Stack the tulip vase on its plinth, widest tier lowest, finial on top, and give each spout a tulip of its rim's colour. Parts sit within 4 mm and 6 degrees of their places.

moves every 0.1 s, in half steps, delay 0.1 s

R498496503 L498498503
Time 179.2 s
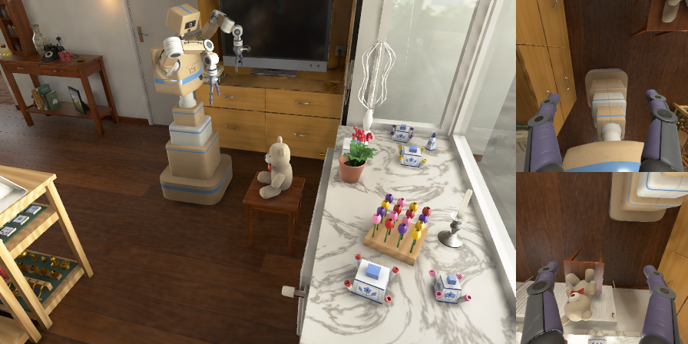C534 R429705758500600500523500597126t500426646i500574647e382622733 L464685842500600500477500403126t500575646i500426647e429615888

B500500498
B501500493
R499498502 B503500487
B504501480
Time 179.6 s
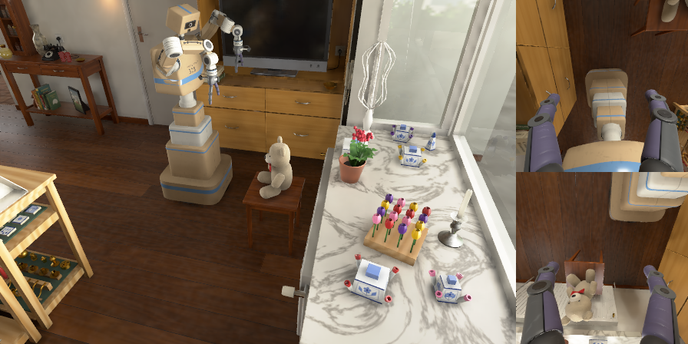C534 R428705757500600500524500597126t500426646i500574647e381622733 L464685840500600500475500403126t500575646i500426647e429615887

B505501473
B506501466
B507500460
B508500453
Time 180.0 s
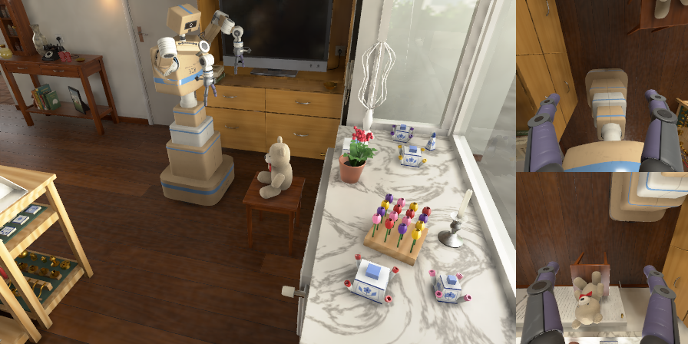C534 R422705752500600500533500595126t500426646i500574647e374622732 L465685831500600500467500405126t500575646i500426647e433615882

B509501448
B510501443
B511501437
B512501433
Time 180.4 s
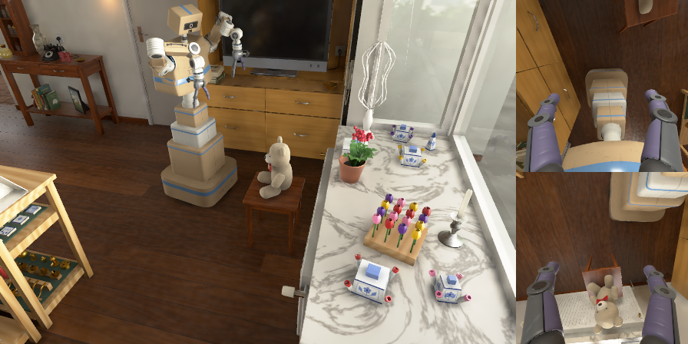C534 R408705743500600500547500588126t500426646i500574647e359622731 L464685815500600500453500412126t500575646i500426647e440615870

B513501427
B513501425
B514501423
B515501419
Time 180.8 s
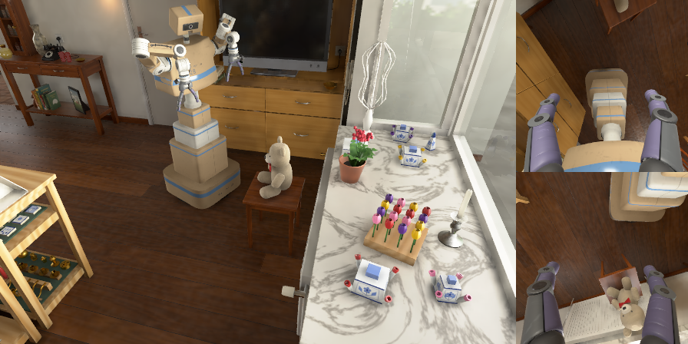C534 R389705735500600500565500576126t500426646i500574647e338622733 L458685793500600501435500424126t500575646i500426647e447615853

B515501415
B515500416
B515500413
B516501412
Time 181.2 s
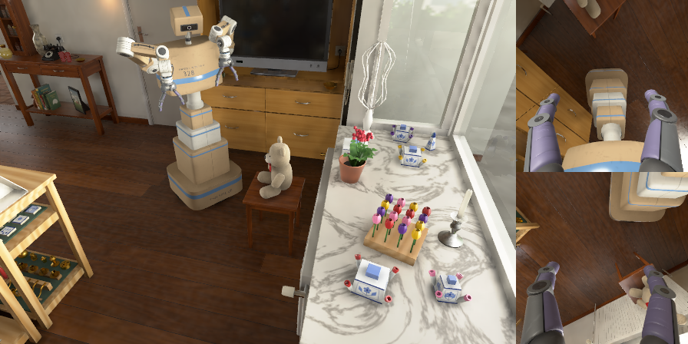C534 R364705731500600500582500558126t500426646i500574647e315622741 L446685770500600501418500442126t500575646i500426647e450615831

B515501413
B515501414
B515501414
B515501418
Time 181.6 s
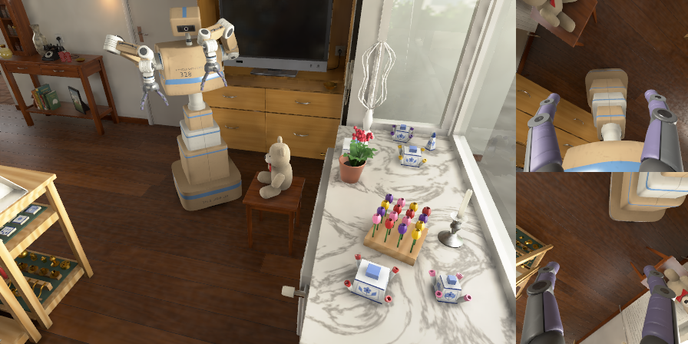C534 R338705733500600500594500535126t500426646i500574647e294622756 L428685750500600501406500465126t500575646i500426647e447615808

B515501419
B514501422
B513501424
B512500429
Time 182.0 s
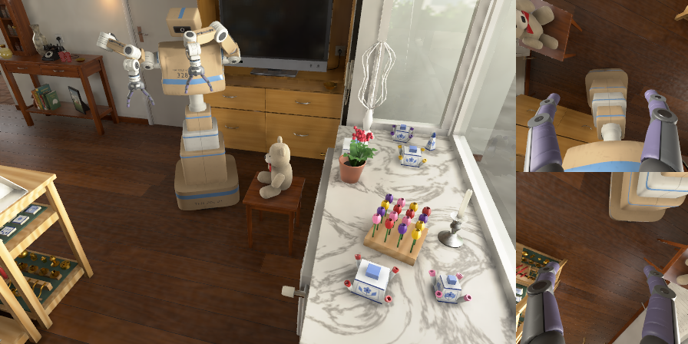C534 R316705741500600500599500512126t500426646i500574647e278622774 L407685737500600501401500488126t500575646i500426647e439615788

B512500431
B512501436
B511501441
B509501446
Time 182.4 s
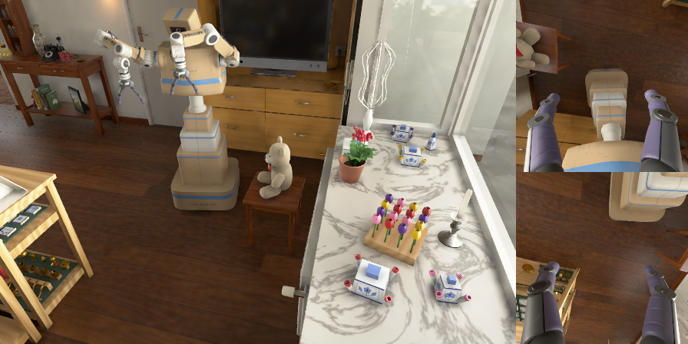C534 R299705751500600500600500492126t500426646i500574647e268622792 L387685729501600500400501508126t500575646i500426647e429615773

B508501453
B507501460
B506500465
B505500472
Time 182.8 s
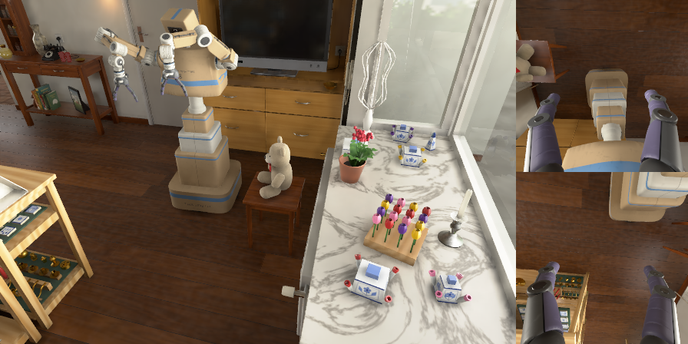C534 R289705760500600500598500479126t500426646i500574647e264622805 L374685727501600500402500521126t500575646i500426647e420615764

B504501478
B503501485
B501500492
hold
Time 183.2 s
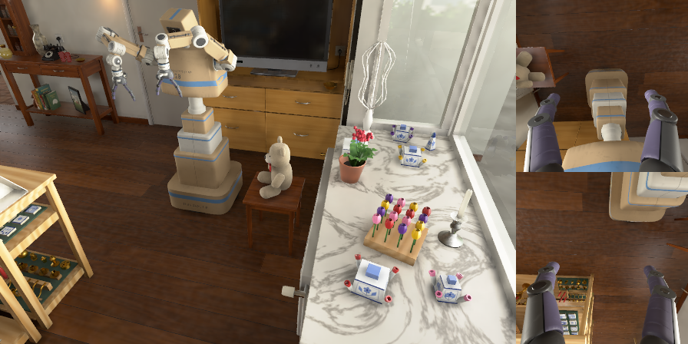C534 R285705764500600500596500473126t500426646i500574647e262622812 L368685726500600500404500527126t500575646i500426647e416615760

hold
hold
hold
L517498489496500502500t500495500i500506500
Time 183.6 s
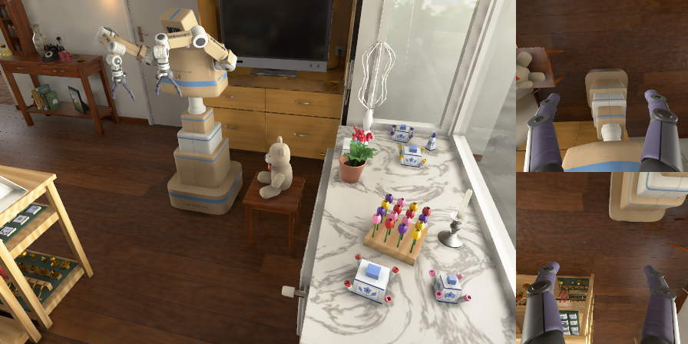C534 R285705765500600500596500473126t500426646i500574647e262622812 L367685726500600500404500527126t500575646i500426647e415615760

L530498477493498503500t500488500i500512500
L543498464489496505500t500488500i500512500
L554500454487496506500t500490500i500511500
L566500443480494508500t500493500i500511500
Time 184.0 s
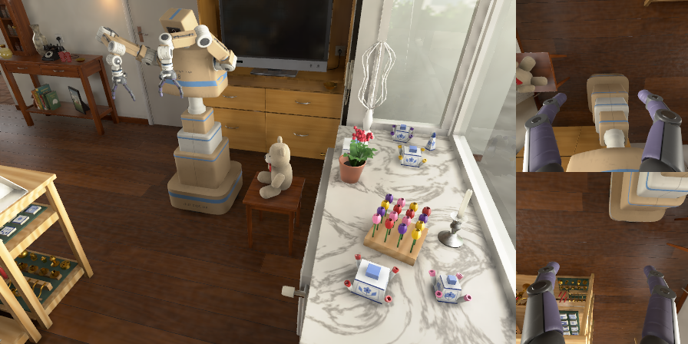C534 R285705765500600500596500473126t500426646i500574647e262622812 L374685720498600494403499525108t500563646i500438647e422613757

L574500434473492511500t500495500i500511500
L581500428470492514500t500495500i500511500
L581500428470492514500t500494500i500511500
L578500429467490514500t500493500i500511500
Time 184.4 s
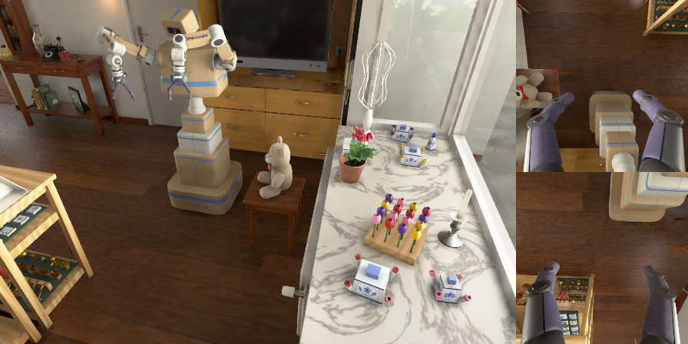C534 R285705765500600500596500473126t500426646i500574647e262622812 L389686705490597476402495521089t500556646i500450647e441612750

L573500433467490514500t500492500i500511500
L572500435464490515500t500492500i500510500
L568500440467490514500t500492500i500505500
L568500440466490516500t500492500i500504500
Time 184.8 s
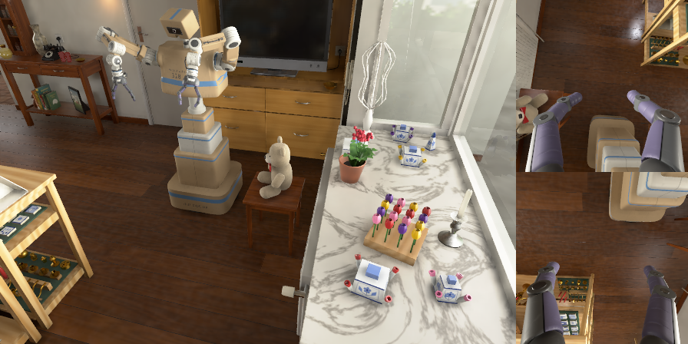C534 R285705765500600500596500473126t500426646i500574647e262622813 L404686690483586453402489516067t500546646i500462647e461614748

L566502440466490516500t500492500
L563502441465490513500t500496500e570550491
L563502441465490513500t500495500e569556493
L562502442466490516500t500497499i500506499e567560496
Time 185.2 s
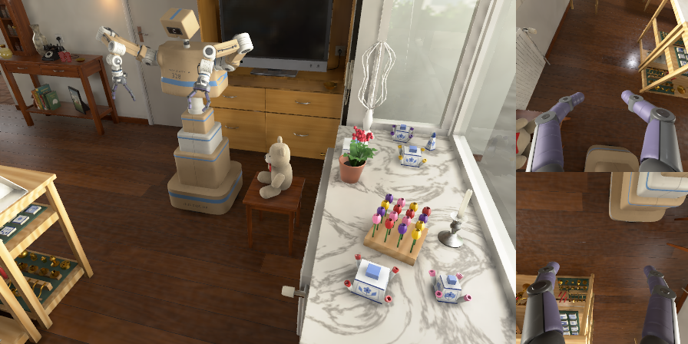C534 R285705765500600500596500473126t500426646i500574647e262622813 L417686676479570432402482512057t500538646i500465647e478622747

L563502441466490516500t500497500i500501500e570572498
L562502442464490515500t500499500
L563502441464490515500
L563500441466490516500e556582513
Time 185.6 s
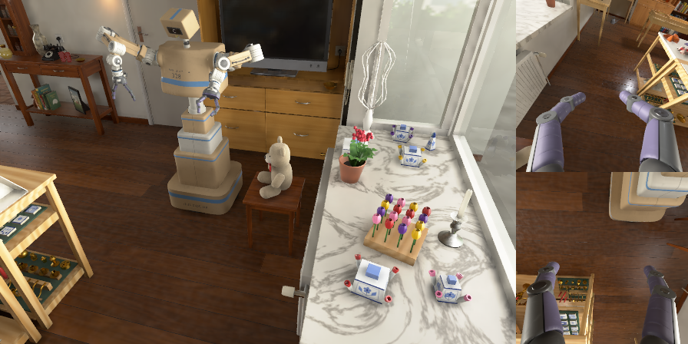C534 R286705765500600500596500473126t500426646i500574647e262622813 L430687663478549416404474510052t500535646i500467647e492636747

L565502437466490516500
L569502435464490515500
L567500434464490515500
L569500431464490515500
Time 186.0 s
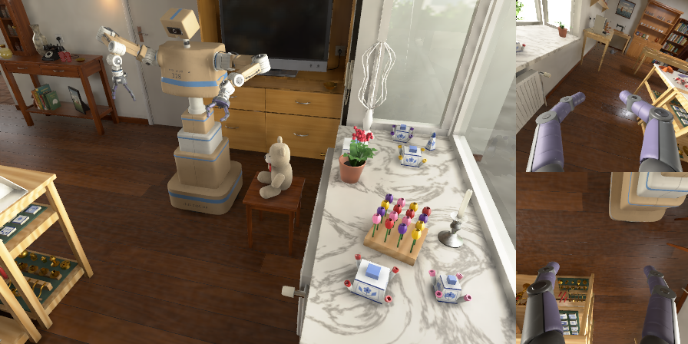C534 R286705765500600500596500473126t500426646i500574647e262622813 L444688649481526405406467510053t500535646i500466647e502651750

L572500427464492515500
L573500426464492515500
L570500426465494513500
L561498432472494510500
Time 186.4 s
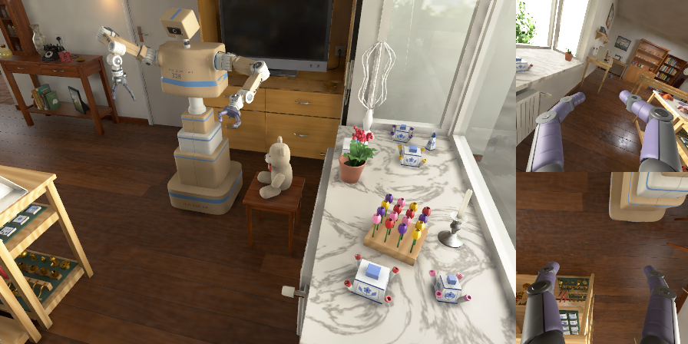C534 R286705765500600500596500473126t500426646i500574647e262622812 L460688633487501401409459512053t500535646i500466647e500661747

L552498443477496509500
L535496461484498506500
L519496474491498503500
L511494483493498503500
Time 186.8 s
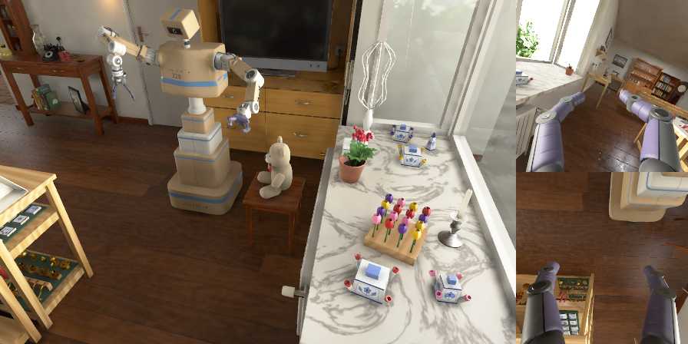C534 R286705764500600500596500473126t500426646i500574647e262622813 L471688622490487401411457515053t500535646i500466647e491671740

L510496485
L512496486496500502500
L509496489496500502500
L506498494
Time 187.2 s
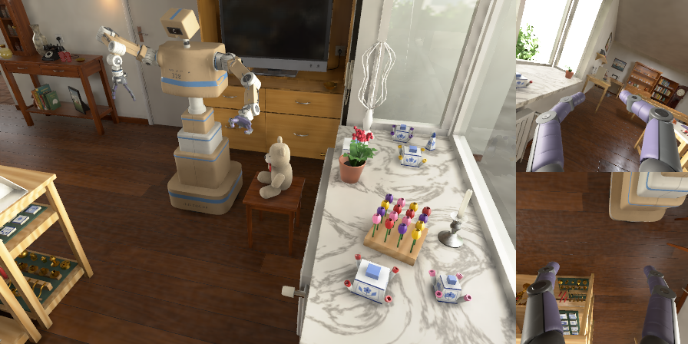C534 R286705765500600500596500473126t500426646i500574647e262622813 L474688618491483402412456516053t500535646i500466647e486675738

L502496501
hold
hold
hold
hold
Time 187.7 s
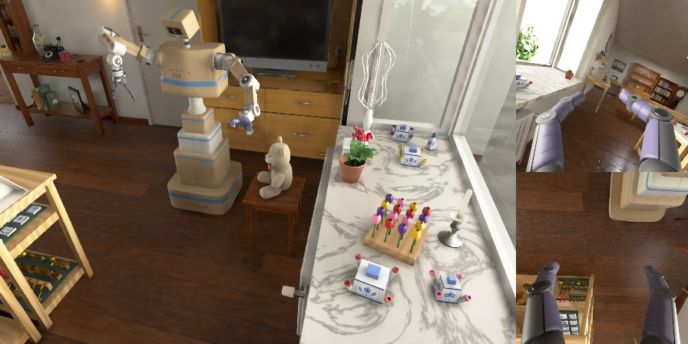C534 R286705765500600500596500473126t500426646i500574647e262622813 L475688617491483402412456516053t500535646i500466647e484676737

L497494505
L496492507
L497492508
hold
hold
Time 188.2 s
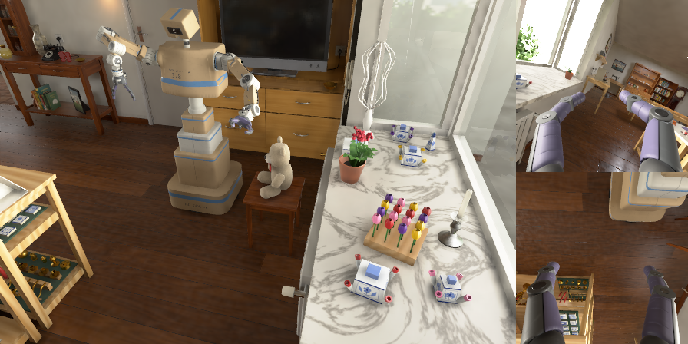C534 R286705765500600500596500473126t500426646i500574647e262622813 L474688618491483402412456516053t500535646i500466647e485676737

hold
L498494503
L498490503498500503500
L497480501497498508500
L498468499496498514500
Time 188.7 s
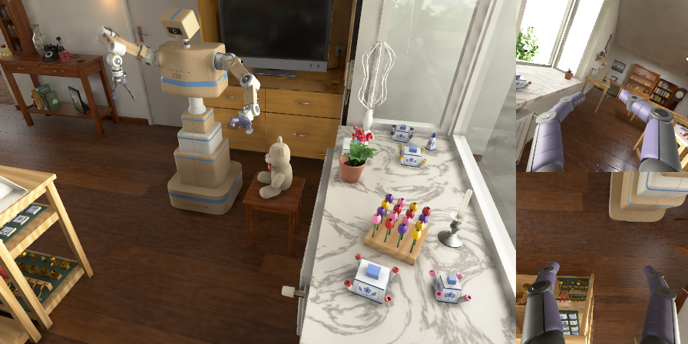C534 R286705765500600500596500473126t500426646i500574647e262622813 L474687618491482402413454516053t500535646i500466647e485676737

L497454498493500522500
L495442497491500528500
L496430495488500533500
L501420496486500539500
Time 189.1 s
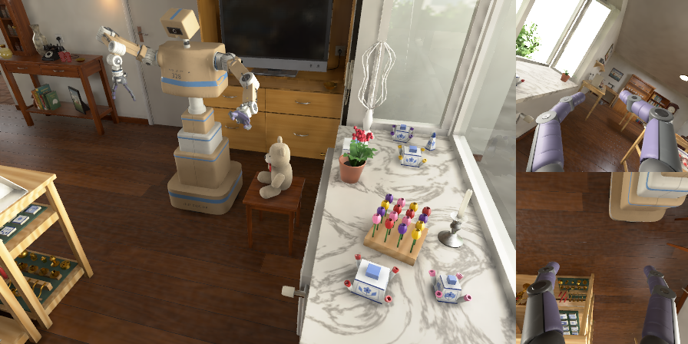C534 R286705765500600500596500473126t500426646i500574647e262622813 L474677616496476403421441518053t500535646i500466647e484674737

L504412498484500547500e481498492
L509402501484500554500e486496493
L514398504482502557500
L521390509478504562500
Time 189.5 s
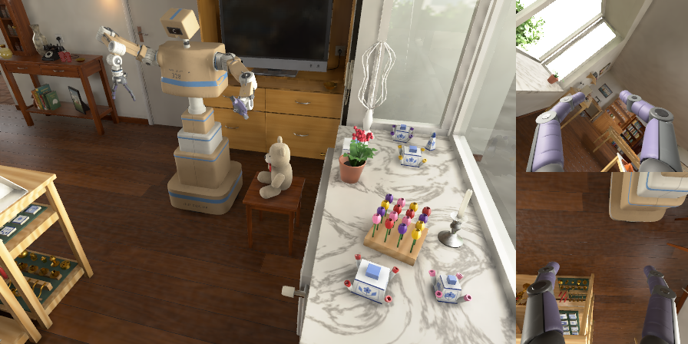C534 R286705765500600500596500473126t500426646i500574647e262622813 L476658615506465406447419526053t500535646i500466647e482672735

L527388513477506568500
L536384519473508573500
L545384522473510578500e478488490
L553390528471512581500
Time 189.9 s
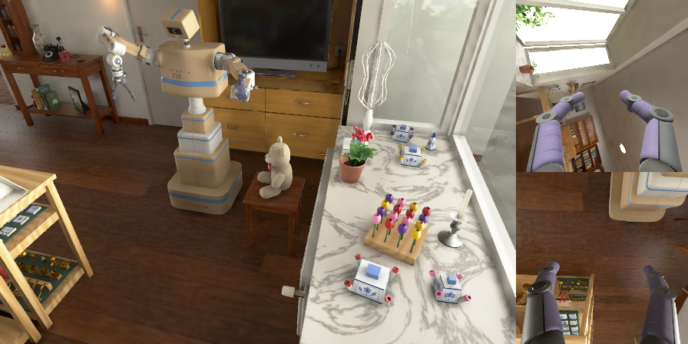C534 R286705765500600500596500473126t500426646i500574647e262622813 L483635617522456413493410543053t500535646i500466647e480668734

L565396533467514586500
L571404537465514590500
L578414542463516593500e478474493
L580430543463518593500e481476492
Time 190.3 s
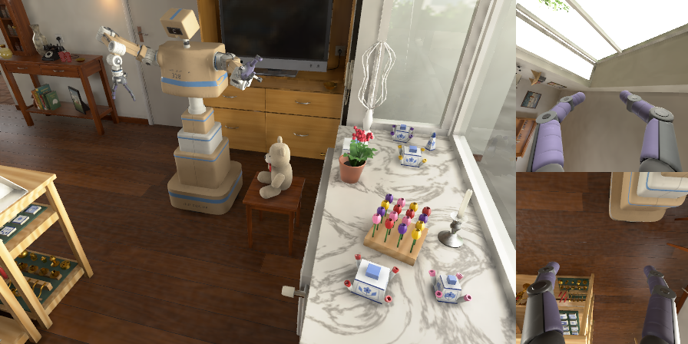C534 R286705765500600500596500473126t500426646i500574647e262622813 L498614623541457420550437559053t500535646i500466647e478664733

L584444543461522596500e486478493
L590456545457522598500e488476497
L588474541458522597500e489476498
L586490537457522598500e489478498
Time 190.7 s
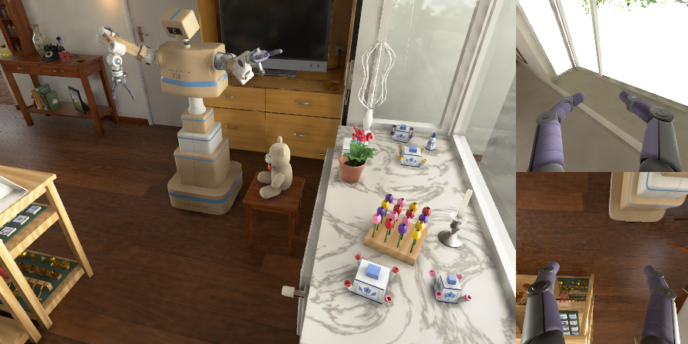C534 R286705765500600500596500473126t500426646i500574647e262622813 L516604631555468423582504557053t500535646i500466647e476660732

L580502536456522600500
L571516527457522598500
L562528522456522596500
L554538516456522600500
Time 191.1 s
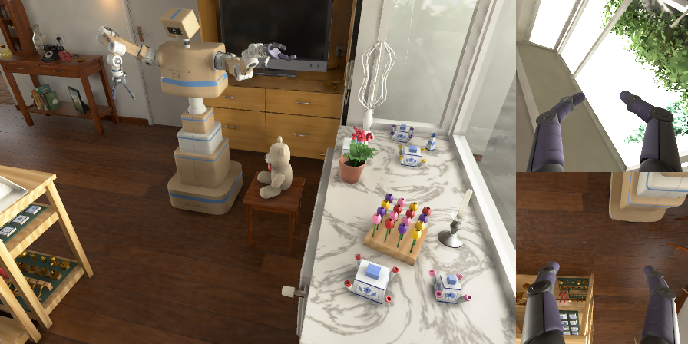C534 R286705765500600500596500473126t500426646i500574647e262622813 L532607637559486420560573531053t500535646i500466647e476656733

L544544512457522598500
L532550506459520595500e489484498
L522554500460520593500
L509556494464520591500
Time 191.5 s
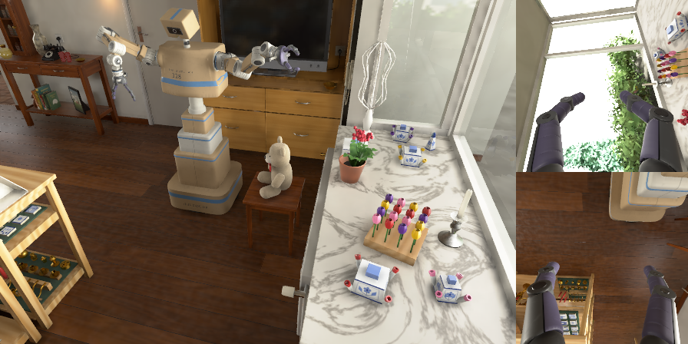C534 R286705765500600500596500473126t500426646i500574647e262622813 L541618638550499414497600497053t500535646i500466647e475654733

L501552491466520588500
L490550489468520585500
L483548486472518580500
L477544485473518578500
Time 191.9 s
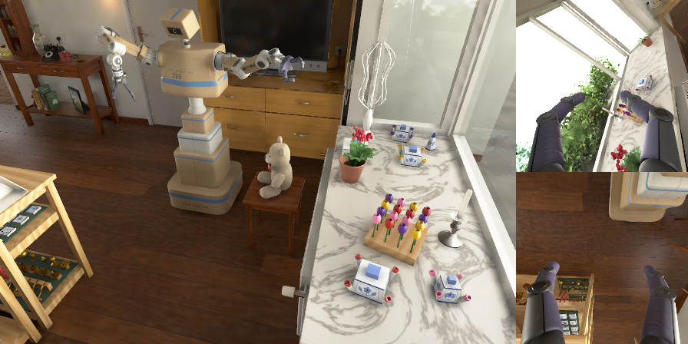C534 R286705765500600500596500473126t500426646i500574647e262622813 L541630634535504407437575479053t500535646i500466647e474652733

L470540483473518573500
L468536484477516568500
L467530485480514563500
L464526486482514557500
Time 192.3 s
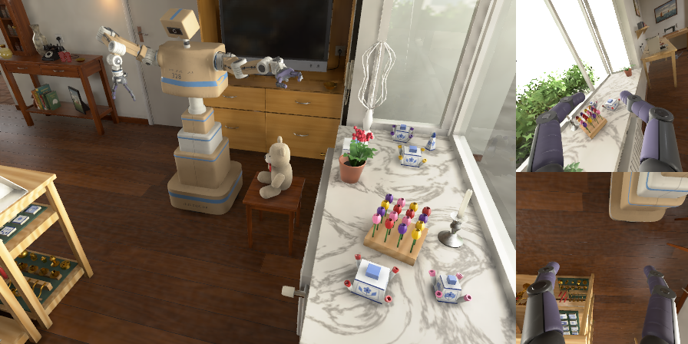C534 R286705765500600500596500473126t500426646i500574647e262622813 L534639630522501402406528479053t500535646i500466647e473652732

L464520489484514549500
L468516491486514546500
L469510492488512540500
L474508492490508534500
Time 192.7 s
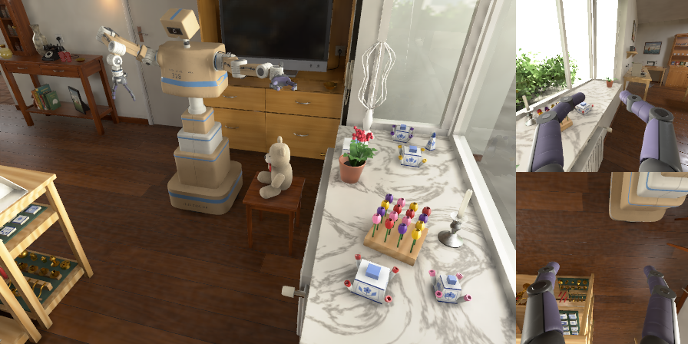C534 R286705765500600500596500473126t500426646i500574647e262622813 L527643626512496401401490488053t500535646i500466647e471652732

L477506495492508526500
L482504498496506521500
L487502501497504515500
L492498502497502508500
